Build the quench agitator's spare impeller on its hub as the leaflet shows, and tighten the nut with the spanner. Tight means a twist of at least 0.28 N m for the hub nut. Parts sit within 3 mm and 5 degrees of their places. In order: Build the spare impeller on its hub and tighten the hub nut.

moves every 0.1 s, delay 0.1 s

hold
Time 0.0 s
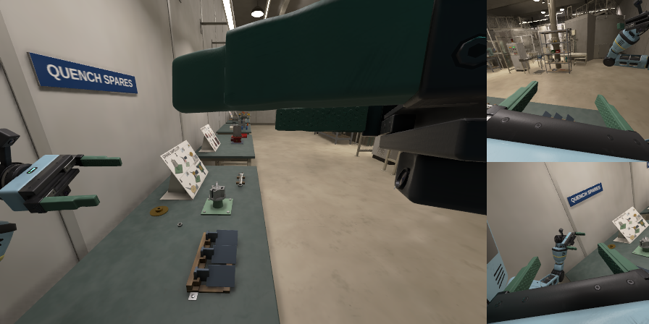C519 R501501282413505550550519585110e596555278 L432538332597506523520529407110e384598276 E511519

E496507
E489522
E483535
E484533
hold
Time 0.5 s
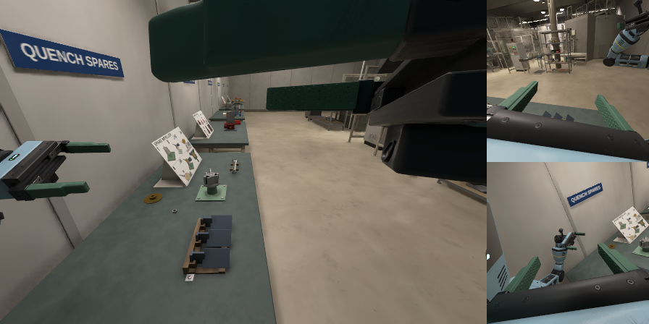C524 R498499283411505546546519587110e593553282 L427536329596506528525529408110e382595271 E509524

hold
hold
hold
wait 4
B500498502
B500496504
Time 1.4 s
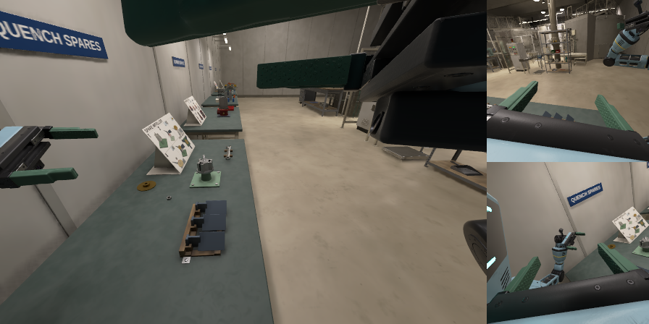C527 R497498283410505544544519588110e592552285 L425535328595506530527529408110e381594268 E507527

B501494506
B501492508
B501490510
B501488511
B501487513
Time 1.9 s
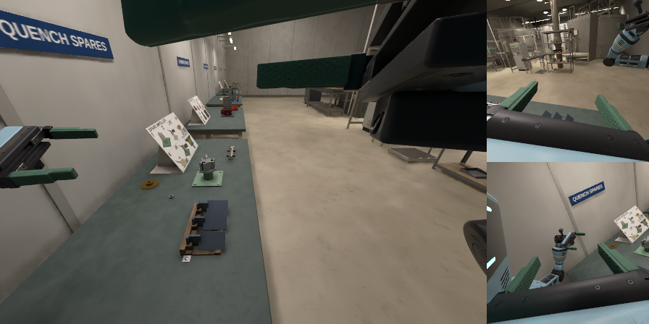C527 R497498283410505544544520588110e592552284 L425535328595506530527529408110e381594269 E507527

B501485515
B502483517
B502481519
B502480520
B502478522
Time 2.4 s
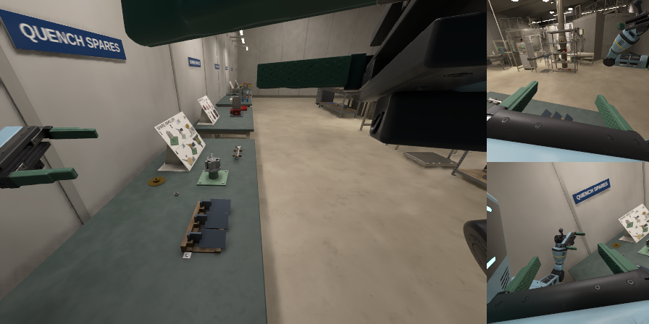C527 R497498283410505544544520588110e592552284 L425535328595506530527529408110e380594269 E507527

B502476523
B503475525
B503474526
B503472528
B503470529
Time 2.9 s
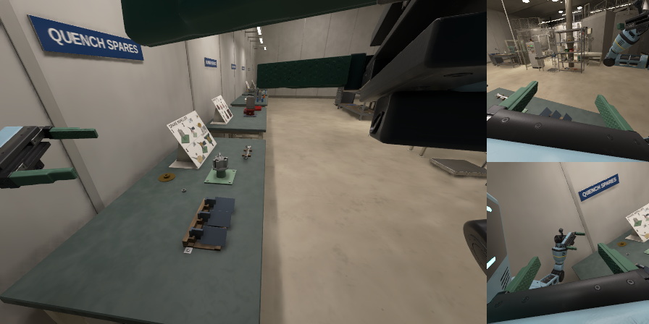C527 R497498283410505544544520588110e591552284 L425535328595506530527529408110e380594269 E507527

B503469531
B503468532
B504467533
B504465534
B504465535
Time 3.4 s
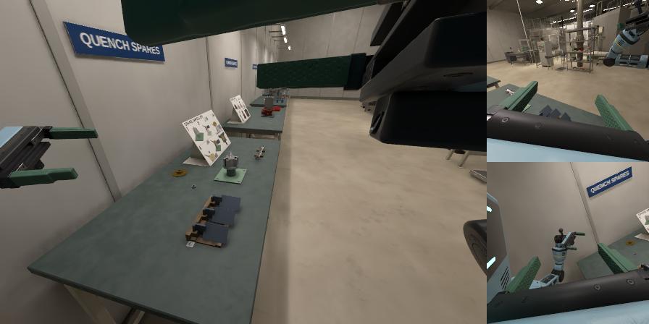C527 R497498283410505544544519588110e591552283 L425535328595506530527529408110e380594270 E507527

B504464536
B504463537
B504462538
B505461539
B505461539
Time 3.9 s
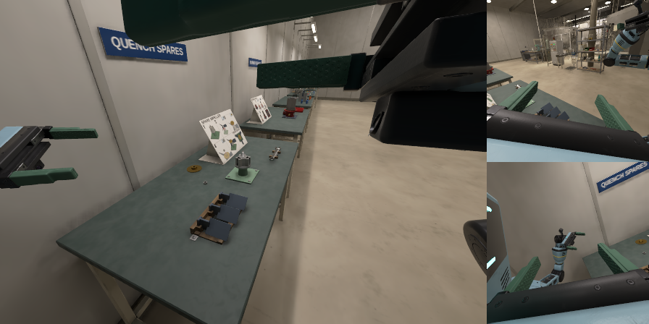C527 R497498283410505544544519588110e591552283 L425535328595506530527529408110e380594270 E507527

B505460539
B504460540
B504460540
B505460540
B505460540
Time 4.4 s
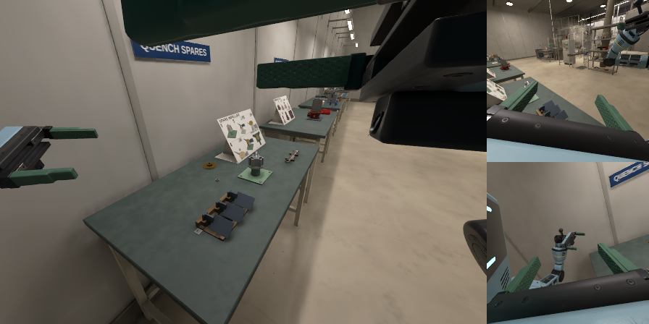C527 R497498283410505544544519588110e591552283 L425535328595506530527529408110e380594270 E507527

B505459541
B505459541
B505459540
B504460540
B504460539
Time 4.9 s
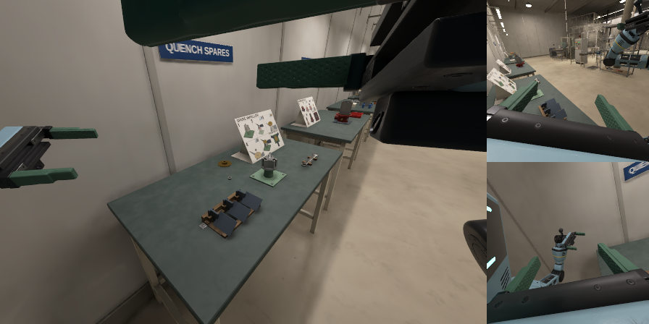C527 R497498283410505544544519588110e591552283 L425535328595506530527529408110e380594270 E507527

B505461539
B505461539
B504462538
B504462537
B504463537
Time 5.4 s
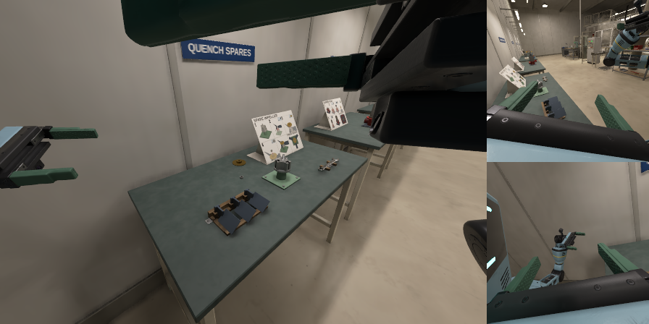C527 R497498283410505544544520588110e591552283 L425535328595506530527529408110e380594270 E507527

B504464536
B504465535
B504466534
B504467532
B503469531
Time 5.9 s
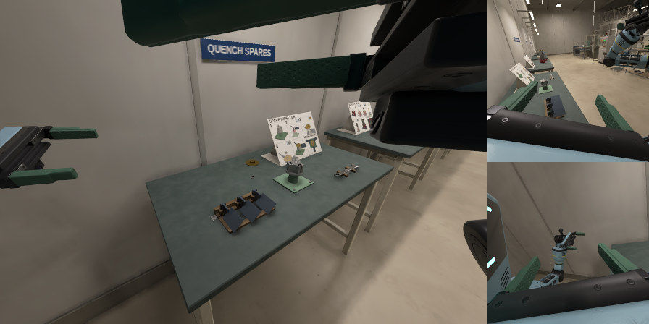C527 R497498283410505544544519588110e591552283 L425535328595506530527529408110e380594270 E507527

B503470530
B503471530
B503472528
B503473526
B503475524
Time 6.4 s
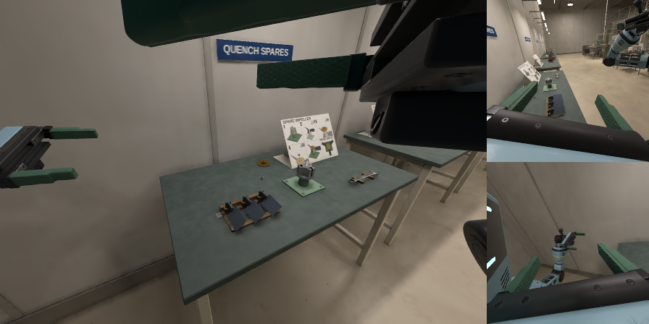C527 R497498283410505544544520588110e591552284 L425535328595506530527529408110e380594269 E507527

B502477523
B502478522
B502480520
B502482518
B502484516
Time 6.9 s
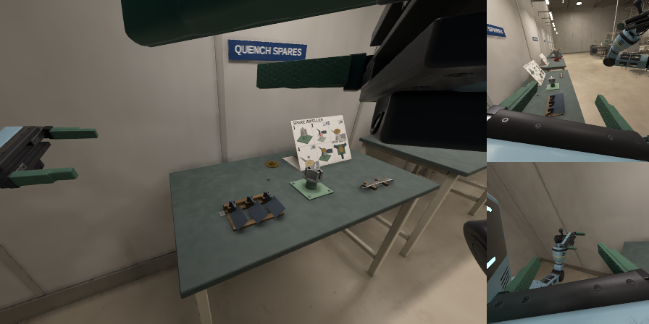C527 R497498283410505544544520588110e591552284 L425535328595507530527529408110e380594269 E507527

B501485515
B501487513
B501489511
B501490509
B501492508
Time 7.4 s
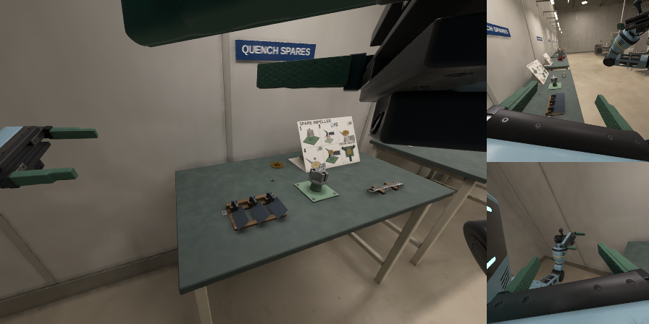C527 R497498283410505544544519588110e592552284 L425535328595506530527529408110e380594269 E507527

B500495506
B500497503
hold
B500499501
B501498501
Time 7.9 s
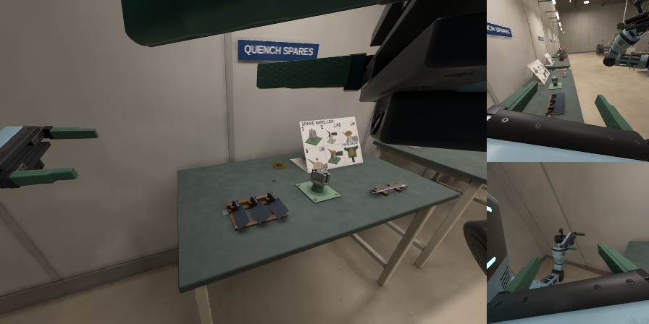C527 R497498283410505544544519588110e592552285 L425535328595506530527529408110e381594268 E507527

B502496502
B502494503
B503492504
B504490504
B504488505
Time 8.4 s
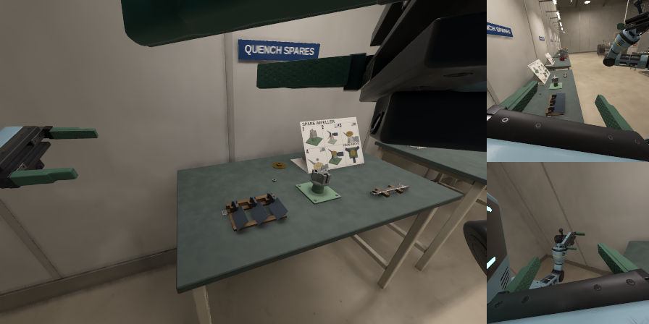C527 R497498283410505544544519588110e592552284 L425535328595506530527529408110e380594268 E507527

B504486505
B505485506
B506484507
B507482508
B508480509
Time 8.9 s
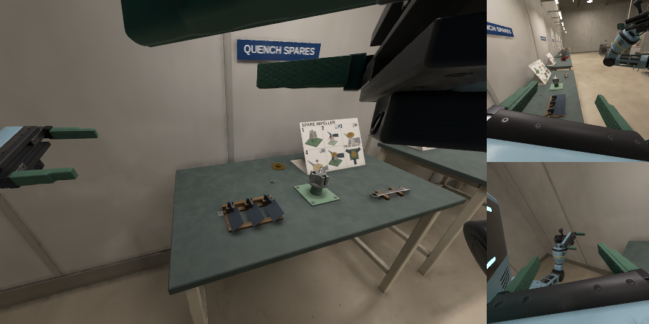C527 R497498283410505544544519588110e591552284 L425535328595506530527529408110e380594268 E507527

B508478510
B509476510
B509475510
B509474511
B510473512
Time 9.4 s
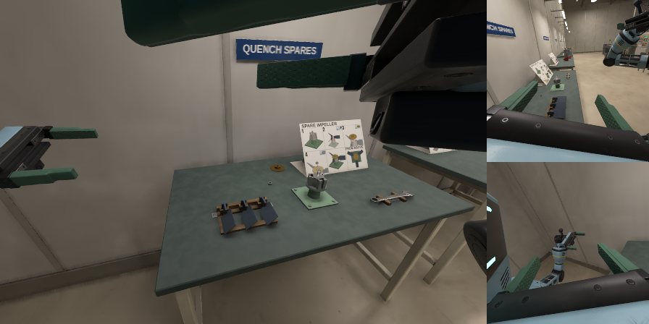C527 R497498283410505544544520588110e591552284 L425535328595506530527529408110e380594268 E507527

B511471513
B512470513
B512469513
B512468514
B512466515
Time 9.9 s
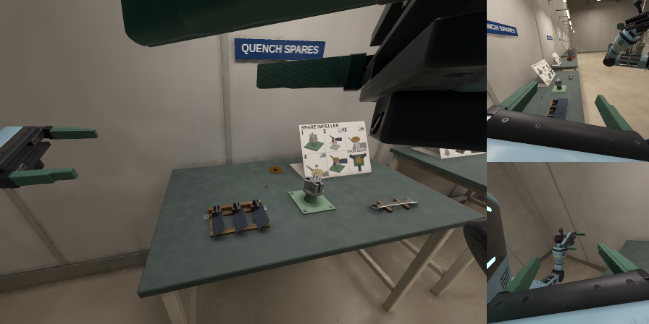C527 R497498283410505544544520588110e591552284 L425535328595506530527529408110e379594268 E507527

B513465515
B513464515
B514464516
B514463516
B514462516
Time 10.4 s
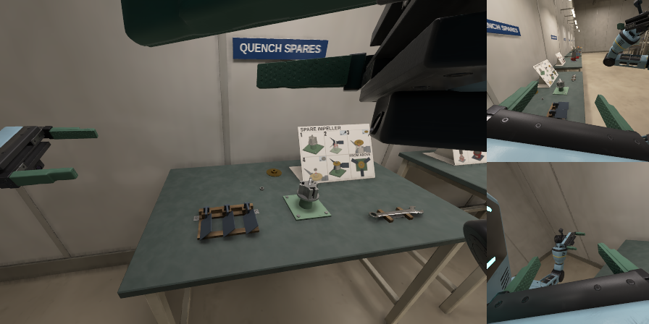C527 R497498283410505544544519588110e590552284 L425535328595506530527529408110e379594268 E507527

B514461516
B515461517
B515461517
B515461517
B515460517
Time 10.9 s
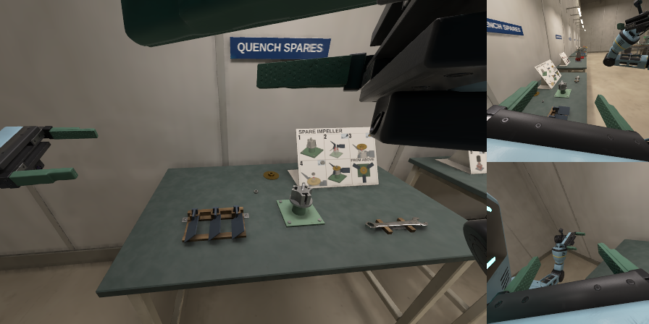C527 R497498283410505544544520588110e590552283 L425535328595506530527529408110e379594268 E507527

B515459518
B515459518
B516459518
B516460517
B515460517
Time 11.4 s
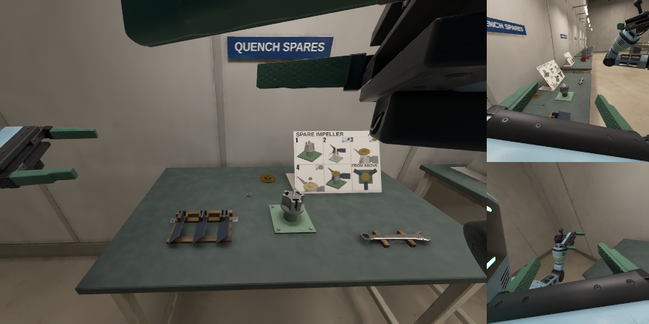C527 R497498283410505544544519588110e590552283 L425535328595506530527529408110e379594268 E507527

B515460517
B515460517
B515460517
B514461517
B514462517
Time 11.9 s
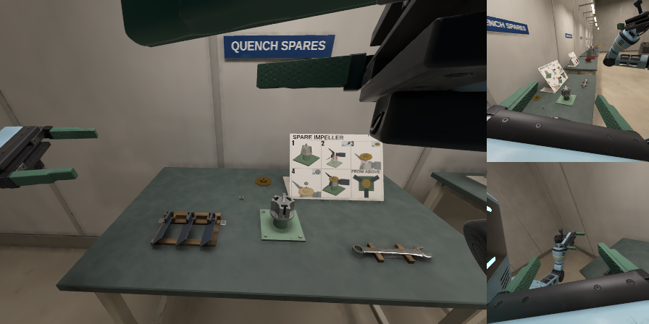C527 R497498283410505544544520588110e590552283 L425535328595506530527529408110e379594268 E507527

B514462516
B514462516
B514464516
B514465516
B513465515
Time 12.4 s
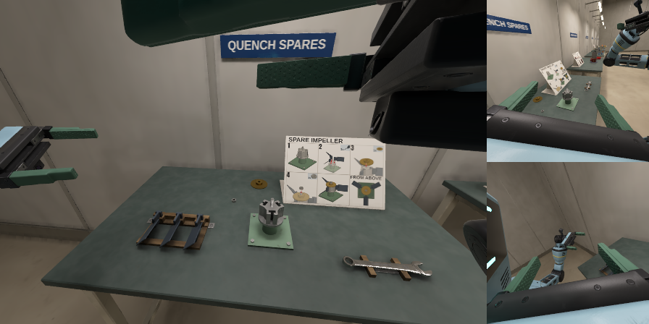C527 R497498283410505544544520588110e590552284 L425535328595507530527529408110e379594268 E507527

B512466514
B512467514
B512469514
B512470513
B511471512
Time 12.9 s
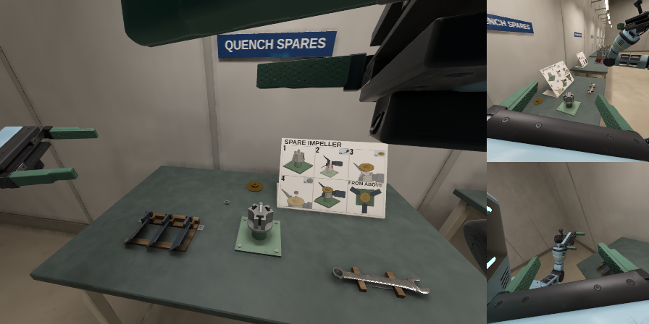C527 R497498283410505544544520588110e591552284 L425535328595506530527529408110e379594268 E507527

B510472512
B509474512
B509476511
B509477510
B508478509
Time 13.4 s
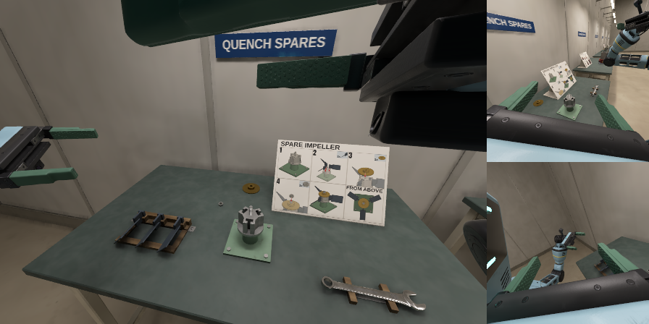C527 R497498283410505544544519588110e591552284 L425535328595506530527529408110e380594268 E507527

B507479508
B507481508
B506483507
B506485507
B505487506
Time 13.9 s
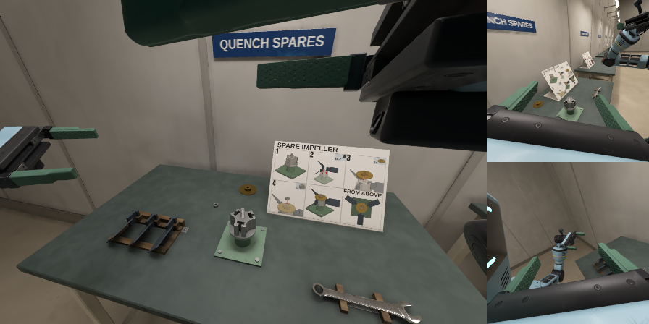C527 R497498283410505544544520588110e591552284 L425535328595506530527529408110e380594268 E507527

B504489505
B503490504
B503492503
B502494503
B502496502
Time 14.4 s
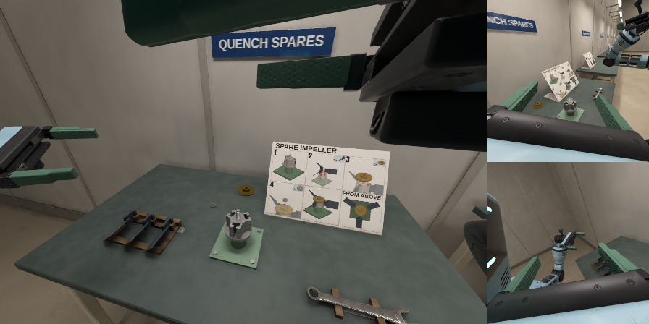C527 R497498283410505544544520588110e592552284 L425535328595507530527529408110e380594268 E507527

B501497501
hold
hold
hold
hold
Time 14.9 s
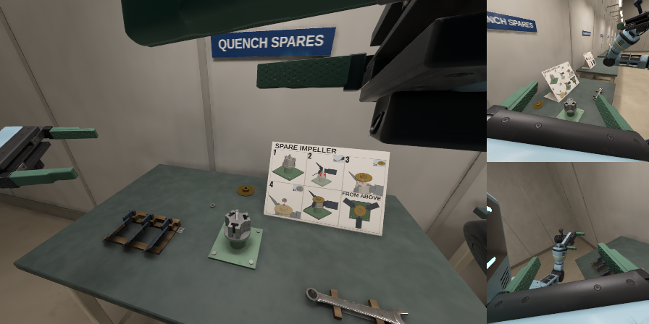C527 R497498283410505544544519588110e592552285 L425535328595506530527529408110e381594268 E507527

hold
hold
R509507503499503498500 L501509503493502502500
R518516506498506496500 L503520508485503505500
R529524509496508495500 L505530512478504509500
R537530512495511493500 L505538515473504512460
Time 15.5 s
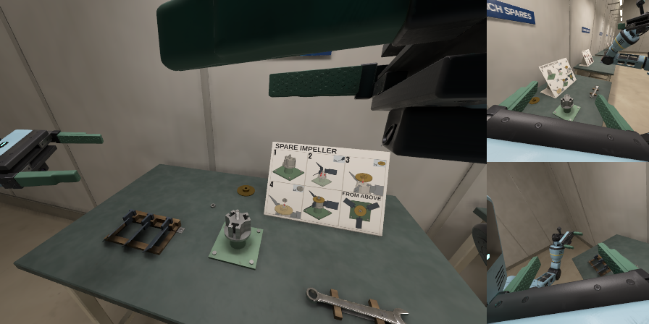C527 R501501284412508547548519586110e596553283 L426539329596513526524520405110e380592268 E507527

R540534513495512492500 L504543517471501515460
R541535513494512491500 L504545518471498519460e498480512
R542535513493513491500 L504544518472495521460e498477512
R543535513493513492500 L503543518474492522460e498475512
R543536512493513492500 L501542518476488524460e501478513
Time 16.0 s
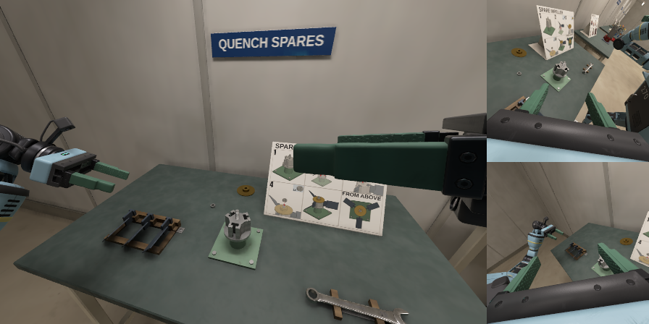C527 R522519291427526563568519571110e614560271 L428562338586550509524475406064e377582273 E507527

R542536512493512492500 L501542517479486525467e504480514
R542534512492512492500 L500540518482484526500e507483514
R543534512492513493500 L499539518484481526500e509483515
R543535512492513493500 L500538517487480526500e512488515
R543535511492513493500 L500536517490479526500e517492518
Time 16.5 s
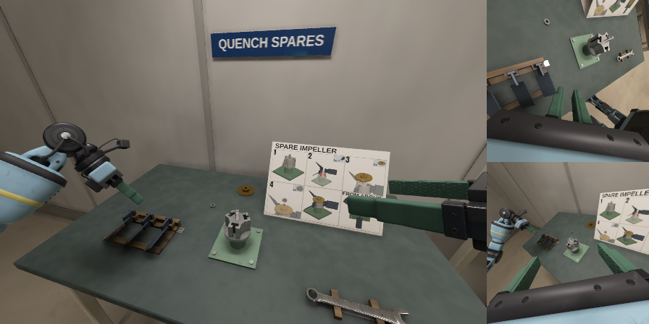C527 R545538298448544573585517550110e629568253 L429585348552585501563462432017e380571280 E507527

R543535510491512493500 L500535517492477526500e518492517
R543535510491512493500 L499534517494477525500e520493518
R543534511491513494500 L500533519497480521500
R543534511491513494500 L502533520498485517500
R543534510491513494500 L504525518499491510500
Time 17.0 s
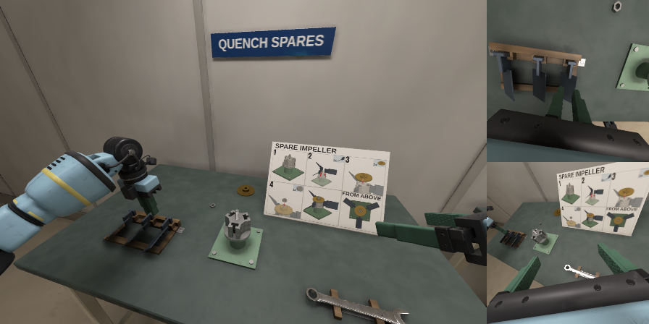C527 R569558304472561574596512526110e638571234 L428604357509600500594492468017e390568290 E507527

R543534509491513495500 L504517513
R543534509490513495500 L502509507501500500500
R543534509490512495500
R540532508491512496500
R536529507492511497500
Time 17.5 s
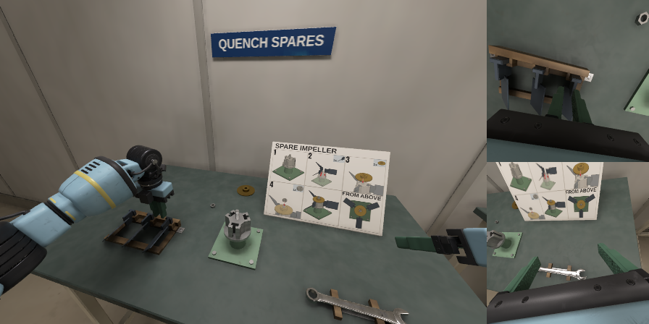C527 R592576309495576565600505502110e641570222 L430612363500600500597500475017e397569294 E507527

R528521505494508497500
R519514504496506498500
R509507502498503499500
hold
hold
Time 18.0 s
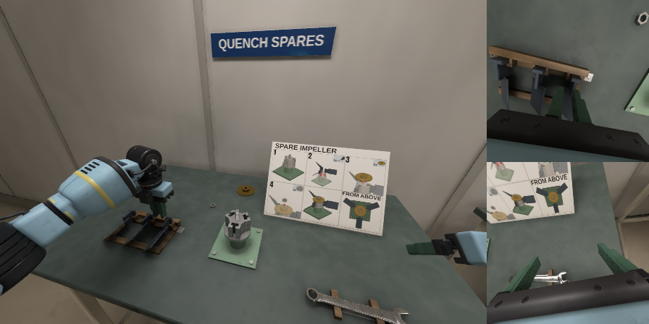C527 R606587312507582557599500488110e642571220 L430612363500600500597500475017e397569294 E507527

hold
hold
L505504498500501500500
L509509496
L508512496501501499500
L505512497501501499500
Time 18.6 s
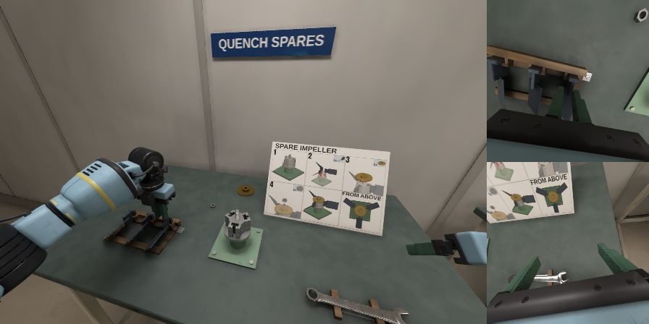C527 R606587311507582557599500488110e642571220 L432614362500600500597500474017e397570294 E507527

L502512499
L501512500
L500512500
L500511500
L500507499
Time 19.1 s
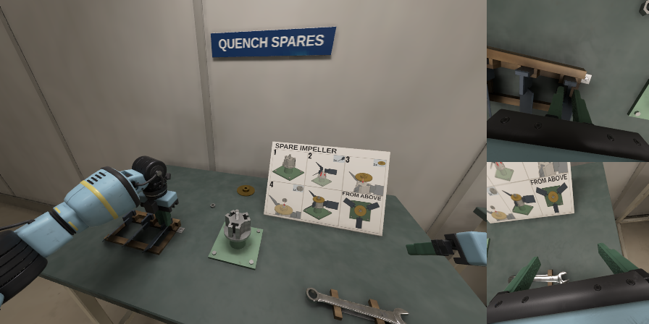C527 R605587311507582557599500488110e642571220 L433620361501600501596500474017e397573293 E507527

L499502498
L499500498
hold
hold
L500500500500500500483
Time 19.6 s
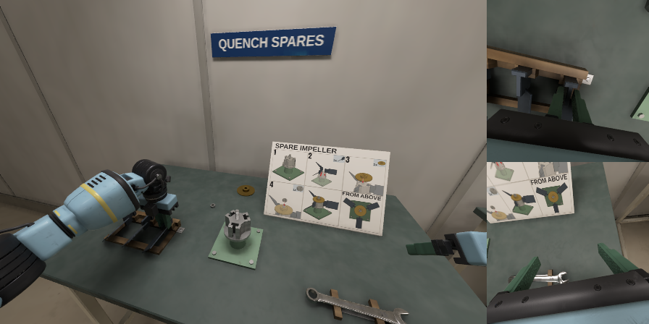C527 R605587312507582557599500488110e642571220 L433622361501600501596499474017e396574292 E507527

hold
hold
hold
hold
hold
L501488499
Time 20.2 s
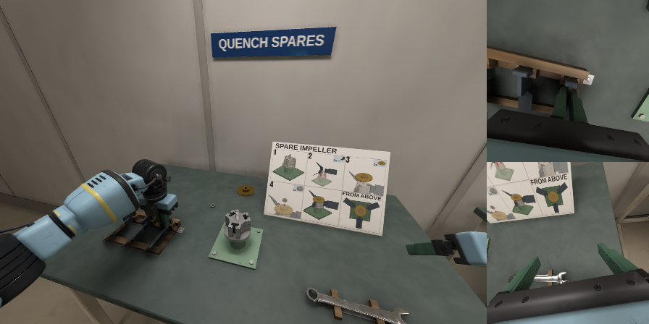C527 R606587311507582557599500488110e642571220 L433622361500600501597500474007e396574292 E507527

L502477499
L505467499500497500500
L510463498500492500500
L520460497500483500500e509482509
L530461497499474500500e513475511
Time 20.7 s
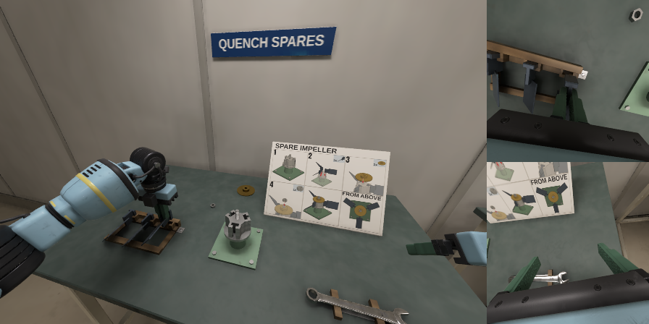C527 R606587312507582557599500488110e642571220 L435610361500600501598500479007e397570294 E507527

L536462496499468500500e515467513
L538464495499466500500e517465512
L541468495500464500500e521467511
L543474495500464500500e525472510
L545482495500464500500e529481510
